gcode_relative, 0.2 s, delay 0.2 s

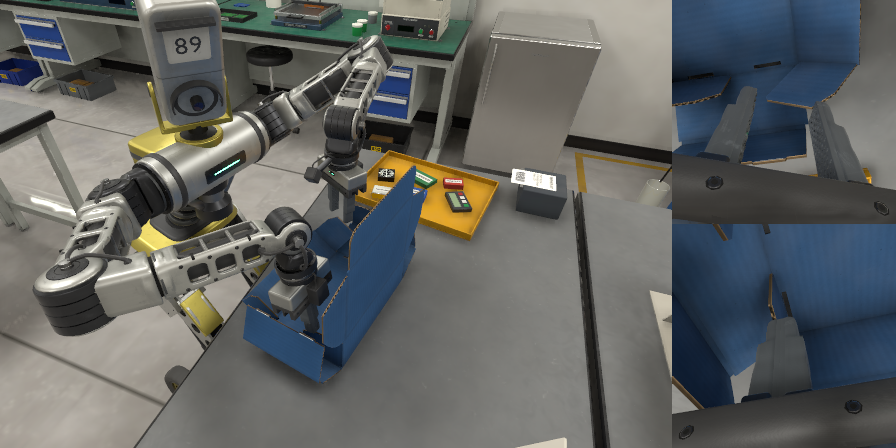R 456 -154 82, 18 0 -98, -3 100 0, 0. L 356 89 144, 1 0 -100, -94 35 -1, 42. Base. Camera 752 -517 702, -43 64 -64, 83 56 1

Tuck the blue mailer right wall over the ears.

T1 G91 G1 X0.0 Y0.0 Z0.0 A0.0 B0.0 C0.0 S0.3
T2 G91 G1 X-6.5 Y4.4 Z-2.0 A0.0 B0.1 C4.6 S41.6
